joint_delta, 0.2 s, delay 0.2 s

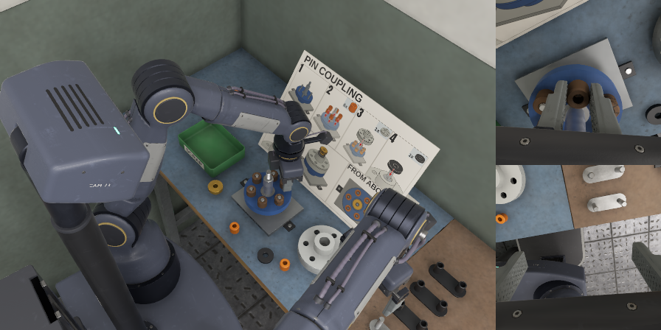R joints -10 -2 5 98 -19 89 17, 352 -231 276, 0 0 -100, 0 -100 0, 110. L joints -42 34 -33 100 -2 55 -11, 450 119 94, 0 0 -100, -41 -91 0, 23. Torso joints 487. Base. Camera -32 -420 1133, 34 49 -80, 82 -57 0

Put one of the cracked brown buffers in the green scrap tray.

L484419482461463610494487 B500500500
